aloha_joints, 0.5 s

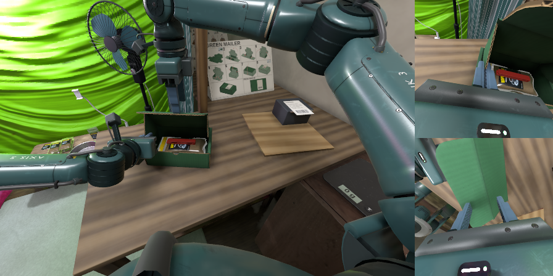R joints 112 13 -97 70 111 -97 -14, 511 -43 222, -1 -1 -100, 94 -34 -1, 56. L joints 94 37 -114 122 9 -63 102, 534 69 102, 88 -26 -40, -28 -96 2, 2. Torso joints 341. Base. Head -14 41. Camera 111 -21 437, 73 -19 -66, -25 -97 0
[1.646, 0.652, -1.981, 2.124, 0.155, -1.102, 1.782, 0.02, 1.963, 0.225, -1.689, 1.219, 1.941, -1.694, -0.236, 0.51, 0.341, 0.000, 0.000, 0.000, -0.251, 0.722]

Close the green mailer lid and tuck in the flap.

[1.650, 0.653, -1.979, 2.126, 0.160, -1.101, 1.780, 0.00, 1.898, 0.258, -1.725, 1.327, 1.889, -1.596, -0.175, 0.50, 0.340, 0.000, 0.000, 0.000, -0.250, 0.722]
